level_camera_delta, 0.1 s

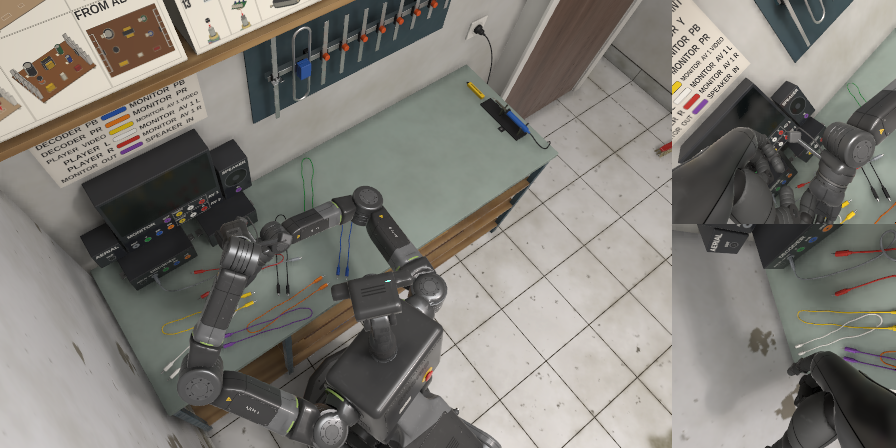R -239 1330 439, -46 -18 -87, -49 87 8, 72, tips 15 -12 123, 15 106 123, 6 43 74, -10 41 66, -22 39 60. L -159 1177 512, 0 100 0, 35 0 -94, 8, tips 18 -30 106, 18 -63 107, 6 -44 74, -10 -40 66, -22 -39 60. Base. Camera 1604, 6 89 45, 100 -6 0

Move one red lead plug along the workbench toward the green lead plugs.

R487555493545494502499t500500500i500499501m500501501r500500500l500500500 L500500500500500500501t500500500i500500500m500500500r500500501l500500500 B500500500
